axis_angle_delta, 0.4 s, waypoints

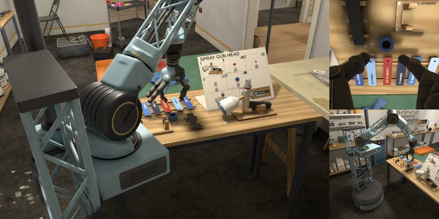R 544 474 929, -1 -1 -100, -94 33 1, 60, tips 0 -42 175, 30 125 157, 0 41 178, -30 125 157. Base. Camera -149 -696 1628, 42 76 -49, 87 -50 -4

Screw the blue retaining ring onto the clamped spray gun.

position: -1.1 0.6 -3.7; rotation: 0.02 -0.02 1.00 15.9; gripper: 6.0; thumb: 0.0 0.0 0.0; index: 0.0 0.0 0.0; middle: 0.0 0.0 0.0; ring: 0.0 0.1 0.0
base: 0.0 0.0 0.0
